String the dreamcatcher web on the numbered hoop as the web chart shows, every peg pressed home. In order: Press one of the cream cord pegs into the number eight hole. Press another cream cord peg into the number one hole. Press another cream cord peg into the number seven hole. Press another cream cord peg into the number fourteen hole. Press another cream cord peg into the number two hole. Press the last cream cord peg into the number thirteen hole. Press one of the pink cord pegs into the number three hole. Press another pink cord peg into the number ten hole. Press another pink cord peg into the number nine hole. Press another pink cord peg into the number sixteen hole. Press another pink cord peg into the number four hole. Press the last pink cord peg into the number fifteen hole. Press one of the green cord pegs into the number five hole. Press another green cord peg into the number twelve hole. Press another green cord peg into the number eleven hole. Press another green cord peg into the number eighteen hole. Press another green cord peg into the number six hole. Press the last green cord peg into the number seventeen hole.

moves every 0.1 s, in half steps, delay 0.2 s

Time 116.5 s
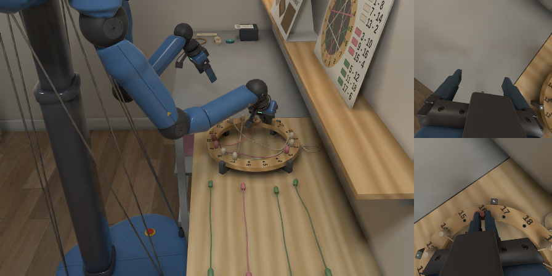C533 R552691580527580554590499456013e470649503 L496673644540588524547503412094e419658584

hold
R498490495501500498505
R495474484505502494500
R487460467513512497500
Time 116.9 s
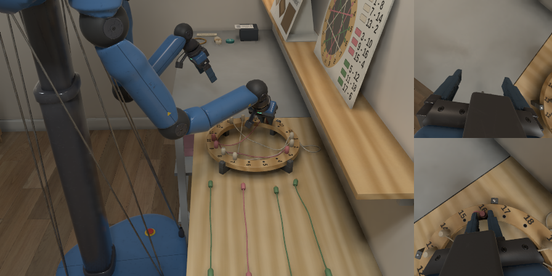C533 R552692580527580554590500456028e470649503 L496673644540589524547503412094e419658584

R481452448521528515500
R477454435527540531500
R476466428526544538500
R476478423523546543500
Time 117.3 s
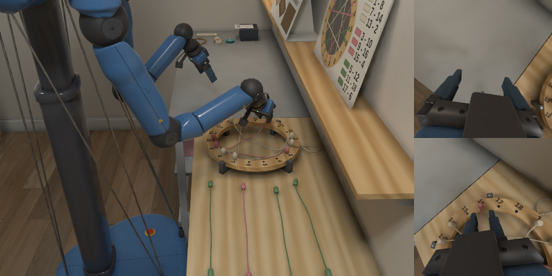C533 R549683571531575559582510443028e464653497 L496673644540589524547503412094e419658584

R477486421522546545500
R476492423521546546500
R478494424521544548500
R478496424519544547500
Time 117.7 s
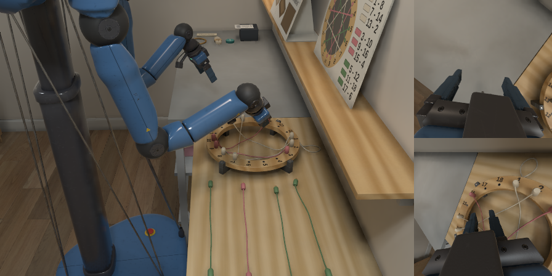C533 R544678556529573562555540426028e456656489 L496673644540589524547503412094e419658584

R478500424517546547500
R477500426517546547500
R477500426517546547500
R477502426517544547500
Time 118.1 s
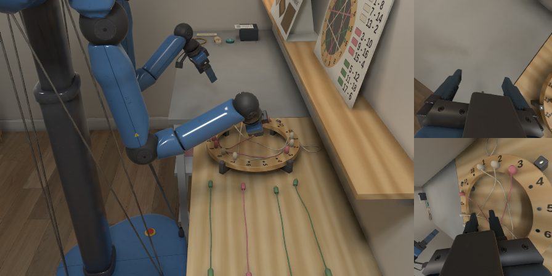C533 R538677540525573563510563423028e449657484 L496673644540589524547503412094e419658584

R478504427519544547500
R479508429518544549500
R480510432516544548500
R479514434516544548500
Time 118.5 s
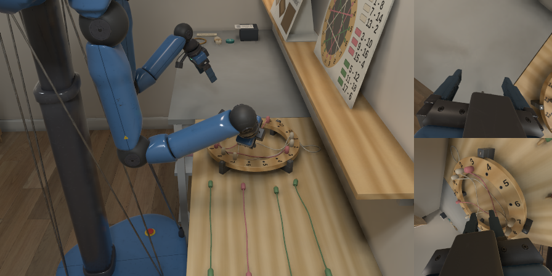C533 R533678523522572566462569438028e444658481 L496673644540589524547503412094e419658584

R479518438517542551500
R480524441517540551500
R482528446517538551500
R484534452518534554500
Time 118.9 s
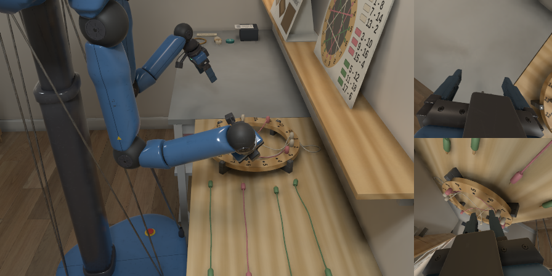C533 R528681509518570569422553466028e441658480 L496673644540589524547503412094e419658584

R485536459520530555500
R488536470518524549500
R492534485512516539500
R496524494508508524500
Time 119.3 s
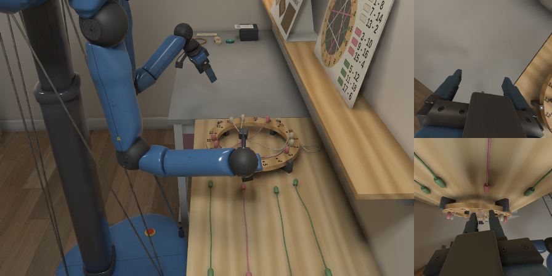C533 R524689497508563577401515498028e443658479 L496673644540589524547503412094e419658584

R496512498504502511500
hold
hold
hold
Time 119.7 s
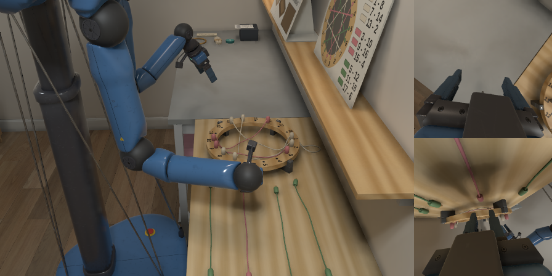C533 R523693496503560580400499504028e446658477 L496673644540589524547503412094e419658584

hold
R500522500
R498542499
R498542499
R500532500
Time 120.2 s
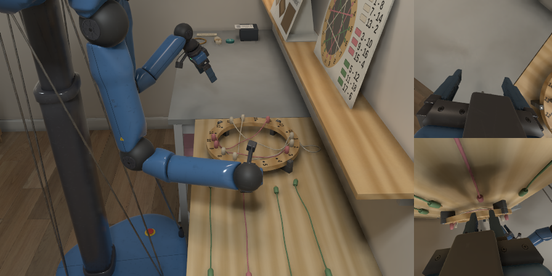C533 R523694496503560580400500504028e446658477 L496673644540589524547503412094e419658584

R500522500498500499500
R500512500498500499472
hold
hold
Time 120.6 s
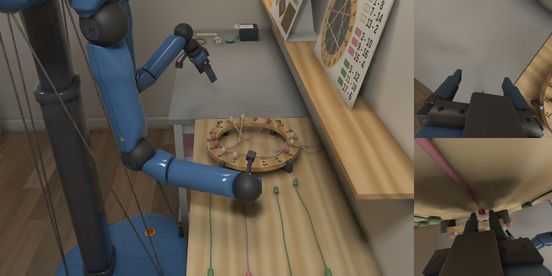C533 R523702496503560580400500503028e447658477 L496673644540589524547503412094e419658584

R500500500
hold
hold
R498496499500498500500
